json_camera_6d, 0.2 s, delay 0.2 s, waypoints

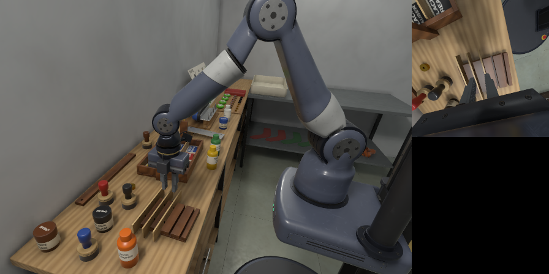R -112 152 704, -5 89 46, 95 18 -25, 22. Base. Camera 564, 5 -89 -45
{"arm": {"position": [-0.112, 0.152, 0.704], "rotation": [0.306, -0.423, 0.853, 0.951, 0.179, -0.253], "gripper": 0.022}, "base": [0.000, 0.000, 0.000]}

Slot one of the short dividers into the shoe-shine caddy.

{"arm": {"position": [-0.113, 0.182, 0.679], "rotation": [0.308, -0.418, 0.855, 0.950, 0.178, -0.255], "gripper": 0.022}, "base": [0.000, 0.000, 0.000]}
